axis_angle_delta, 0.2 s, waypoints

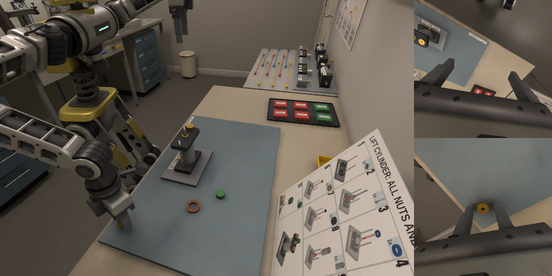R 291 -540 33, 0 0 -100, 82 -58 0, 41. L 403 -26 359, 0 0 -100, 0 100 0, 110. Base. Camera 553 -843 526, -8 80 -60, 100 7 -5

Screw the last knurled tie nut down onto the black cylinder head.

right position: 0.0 0.0 -0.4; rotation: -0.53 -0.85 -0.02 0.1
left position: 0.0 0.0 0.0
base: 0.0 0.0 0.0
